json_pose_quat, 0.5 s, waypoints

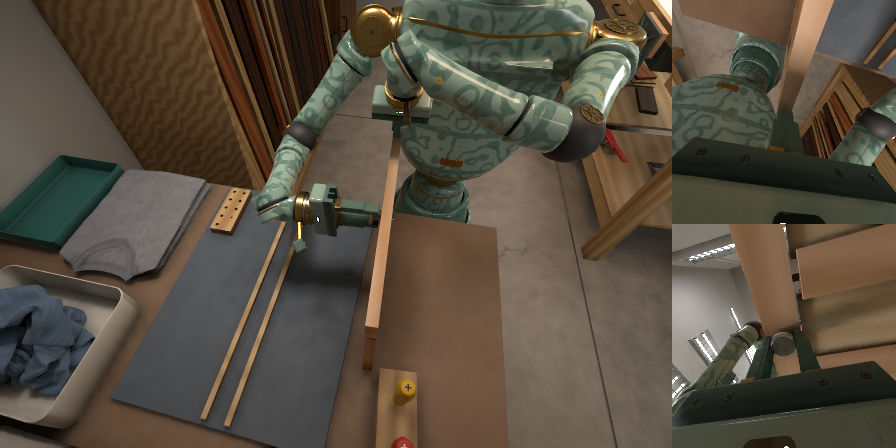R 476 -160 1032, -6 100 4, 1 4 -100, 30. L 267 -147 1078, -34 -2 -94, 5 -100 0, 0. Base. Camera 893 -108 1569, -57 -18 -80, -25 97 -3
{"right": {"position": [0.476, -0.160, 1.032], "rotation": [0.721, -0.693, -0.023, 0.016], "gripper": 0.030}, "left": {"position": [0.267, -0.147, 1.078], "rotation": [0.005, 0.985, 0.027, -0.171], "gripper": 0.000}, "base": [0.000, 0.000, 0.000]}

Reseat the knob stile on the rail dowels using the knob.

{"right": {"position": [0.475, -0.159, 1.021], "rotation": [0.712, -0.702, -0.021, 0.020], "gripper": 0.000}, "left": {"position": [0.268, -0.147, 1.071], "rotation": [0.005, 0.985, 0.027, -0.172]}}
